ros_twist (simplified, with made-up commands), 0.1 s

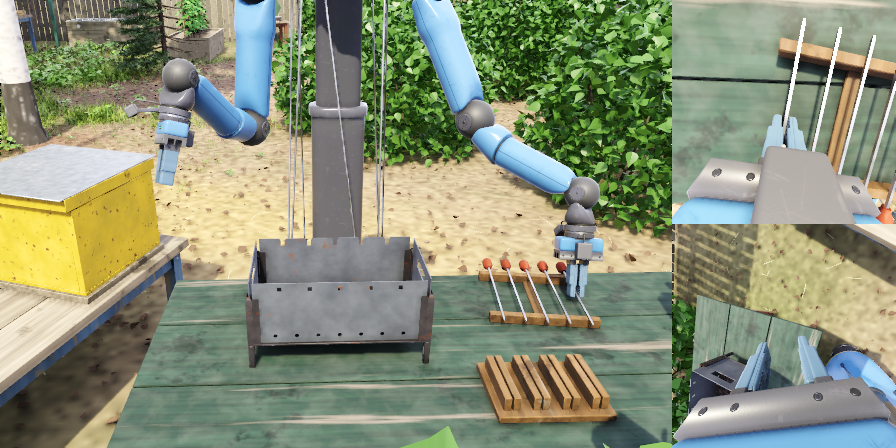R 449 -387 278, 35 -16 -92, -86 -45 -25, 40. L 502 533 27, 34 -4 -94, -11 -99 0, 9. Base. Camera 1644 -37 687, -92 2 -40, 2 100 1

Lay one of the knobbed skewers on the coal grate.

right_twist: {linear: {x: 0.000, y: 0.000, z: 0.000}, angular: {x: 0.00, y: 0.00, z: 0.00}}
right_gripper: {position: 0.040}
left_twist: {linear: {x: 0.000, y: 0.000, z: 0.000}, angular: {x: 0.00, y: 0.00, z: 0.00}}
left_gripper: {position: 0.000}
cmd_vel: {linear: {x: 0.000, y: 0.000}, angular: {z: 0.00}}
